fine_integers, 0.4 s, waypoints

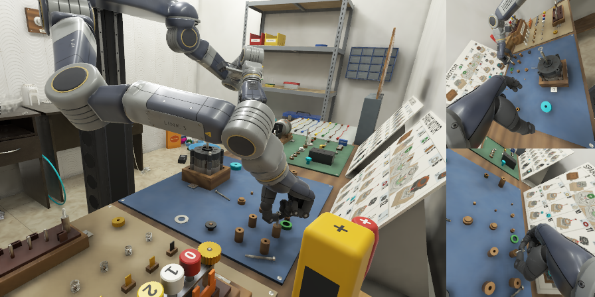R 641 -138 35, 0 0 -100, 44 90 0, 0, tips 18 37 106, 19 53 108, 6 44 69, -10 41 61, -21 40 55. L 410 140 153, 0 0 -100, -56 83 0, 86, tips 15 4 124, 24 -97 125, 7 -97 125, -10 -40 66, -21 -39 59. Base. Camera 764 -585 332, -49 82 -32, 85 53 6
64105,-13837,3508,-7026,-30594,-61,0,1778,3694,10606,1919,5329,10798,619,4359,6867,-1022,4075,6137,-2146,4036,5535,40989,13986,15322,9189,-30010,-18,8637,1517,429,12411,2403,-9723,12532,655,-9692,12531,-964,-4003,6603,-2096,-3917,5946,0,0,0

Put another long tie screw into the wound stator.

64112,-13882,3715,-7026,-30592,-57,21,1810,3860,10483,1940,5138,10735,614,4354,6909,-1041,4090,6107,-2094,3963,5588,40989,13992,15319,9190,-30011,-23,8641,1525,475,12413,2399,-9735,12530,660,-9694,12533,-967,-4005,6617,-2146,-3920,5908,13,7,0
